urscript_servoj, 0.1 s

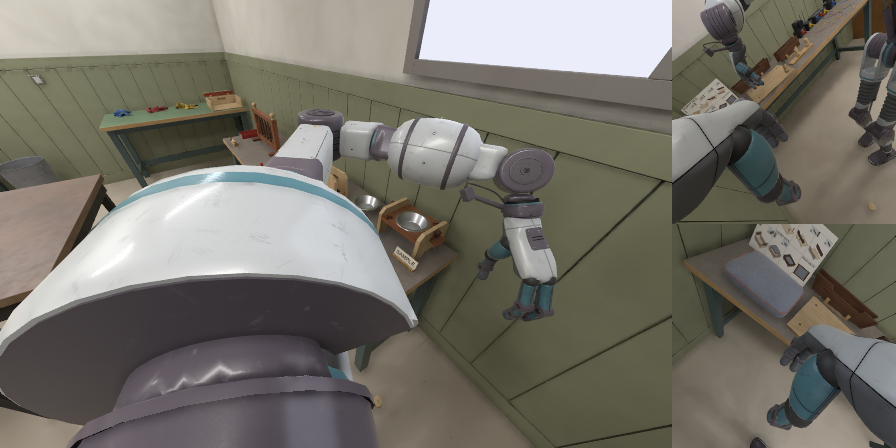R joints 104 48 -99 130 -105 99 -37, 501 -141 1075, -14 25 -96, 47 -83 -29, 73, tips 21 11 153, 33 105 154, 9 105 154. L joints 86 80 -76 122 116 -67 -54, 463 298 1115, -1 1 -100, -1 100 1, 74, tips 21 -11 154, 33 -105 155, 9 -106 155. Torso joints 551. Base. Head 80 40. Camera 67 85 1540, 13 75 -64, 98 -17 0
servoj([1.8158, 0.8319, -1.7362, 2.2729, -1.8367, 1.7318, -0.6494]) # right
rq_move(98) # right
set_thumb([0.021, 0.011, 0.153]) # right
set_index([0.033, 0.105, 0.154]) # right
set_middle([0.009, 0.105, 0.154]) # right
servoj([1.4923, 1.4046, -1.3329, 2.1364, 2.0214, -1.1645, -0.9398]) # left
rq_move(96) # left
set_thumb([0.021, -0.011, 0.154]) # left
set_index([0.033, -0.105, 0.155]) # left
set_middle([0.009, -0.106, 0.155]) # left
set_torso([0.551])
set_base([0.000, 0.000, 0.0000])
set_head([1.3972, 0.6982])

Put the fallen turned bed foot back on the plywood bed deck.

servoj([1.8163, 0.8344, -1.7362, 2.2757, -1.8370, 1.7323, -0.6493]) # right
rq_move(97) # right
servoj([1.4932, 1.4037, -1.3328, 2.1382, 2.0193, -1.1659, -0.9360]) # left
set_base([-0.019, 0.005, 0.1249])
